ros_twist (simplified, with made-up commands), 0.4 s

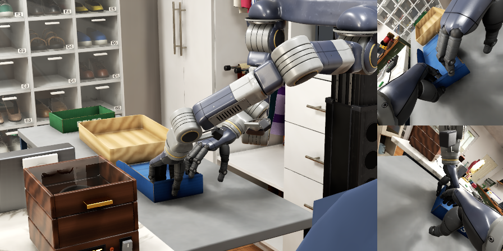R 435 41 905, 29 4 -96, 96 6 29, 81, tips 15 2 124, 23 103 123, 4 92 125, -12 93 122, -27 91 109. L 543 47 882, 1 -1 -100, 3 100 -1, 0, tips 17 -41 122, 26 -56 125, 4 -57 124, -12 -57 121, -26 -57 109. Base. Camera 1221 1448 1466, -45 -86 -25, -88 47 -2

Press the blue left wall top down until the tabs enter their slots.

right_twist: {linear: {x: -0.005, y: 0.001, z: -0.025}, angular: {x: 0.00, y: 0.00, z: 0.00}}
right_gripper: {position: 0.066}
right_thumb: {thumb_x: 0.000, thumb_y: 0.000, thumb_z: 0.000}
right_index: {index_x: -0.001, index_y: -0.016, index_z: -0.004}
right_middle: {middle_x: 0.000, middle_y: 0.000, middle_z: 0.000}
right_ring: {ring_x: 0.000, ring_y: 0.000, ring_z: 0.000}
right_little: {little_x: 0.000, little_y: 0.000, little_z: 0.000}
left_twist: {linear: {x: -0.001, y: 0.001, z: 0.001}, angular: {x: 0.00, y: 0.00, z: 0.00}}
left_gripper: {position: 0.000}
left_thumb: {thumb_x: -0.006, thumb_y: 0.037, thumb_z: 0.027}
left_index: {index_x: 0.000, index_y: -0.018, index_z: 0.008}
left_middle: {middle_x: -0.001, middle_y: -0.010, middle_z: 0.008}
left_ring: {ring_x: -0.001, ring_y: -0.004, ring_z: 0.001}
left_little: {little_x: 0.000, little_y: -0.004, little_z: 0.001}
cmd_vel: {linear: {x: 0.000, y: 0.000}, angular: {z: 0.000}}
